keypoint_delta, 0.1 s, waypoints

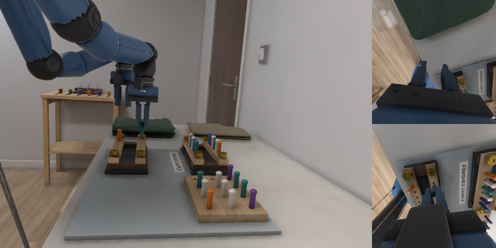R -134 167 881, 0 100 0, 99 0 15, 14. L -242 128 1070, 0 100 0, 93 0 -37, 38. Base. Camera 1067, 1 18 98, 100 -7 0

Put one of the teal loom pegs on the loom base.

R498519499514500502487500498 L500500499499501500500500502 B500499500
